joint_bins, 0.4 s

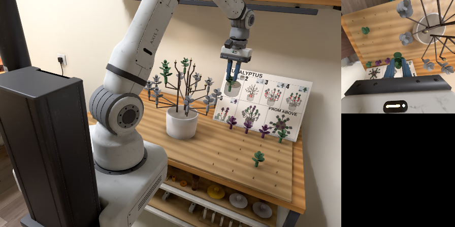R joints 22 24 94 -1 62 -14, 562 -200 1165, -1 -1 -100, 12 99 -1, 19. Torso joints 613. Base. Camera -368 -353 1466, 80 36 -48, 44 -90 5

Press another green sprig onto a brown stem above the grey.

95 118 120 127 146 147 0 128 128 128 128
